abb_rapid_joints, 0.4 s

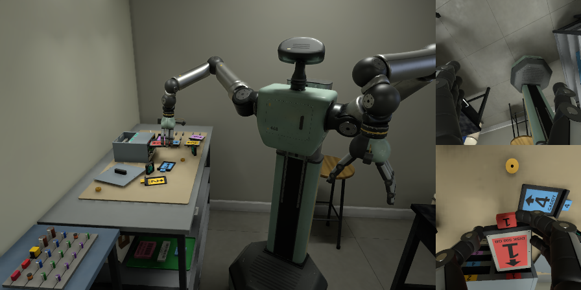R joints 53 131 -73 115 -64 15 46, 182 -648 119, 7 -2 -100, 82 58 5, 65, tips 0 -42 144, 23 18 144, 0 40 147, -23 39 147. L joints -24 142 34 100 -79 45 -139, 495 341 330, 0 0 -100, 0 -100 0, 126, tips 0 76 145, 23 -74 147, 0 -74 147, -23 -74 147. Torso joints 691. Base. Camera 1260 381 718, -77 -50 -39, -55 83 2
T_ROB_R: MoveAbsJ [52.8,130.9,-72.9,114.6,-64.1,15.2,46.4], vmax, fine, tool0;
T_ROB_R: g_MoveTo 65.2;
T_ROB_R: Set_thumb [0.0,-42.4,144.4];
T_ROB_R: Set_index [23.0,17.7,143.7];
T_ROB_R: Set_middle [0.0,40.5,147.1];
T_ROB_R: Set_ring [-23.0,39.1,146.5];
T_ROB_L: MoveAbsJ [-24.0,142.0,34.4,99.6,-78.7,45.0,-138.9], vmax, fine, tool0;
T_ROB_L: g_MoveTo 126.1;
T_ROB_L: Set_thumb [0.0,75.7,144.9];
T_ROB_L: Set_index [23.0,-74.1,146.5];
T_ROB_L: Set_middle [0.0,-74.1,146.5];
T_ROB_L: Set_ring [-23.0,-74.1,146.5];
Set_torso [690.8];
Set_base [0.0,0.0,0.0];

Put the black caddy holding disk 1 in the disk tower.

T_ROB_R: MoveAbsJ [52.6,129.7,-72.2,113.2,-64.7,14.6,50.5], vmax, fine, tool0;
T_ROB_R: g_MoveTo 50.5;
T_ROB_R: Set_thumb [0.0,-7.8,135.9];
T_ROB_R: Set_index [23.0,11.7,142.7];
T_ROB_R: Set_middle [0.0,11.7,141.1];
T_ROB_R: Set_ring [-23.0,15.5,142.4];
T_ROB_L: MoveAbsJ [-24.0,142.0,34.4,99.6,-78.7,45.0,-138.8], vmax, fine, tool0;
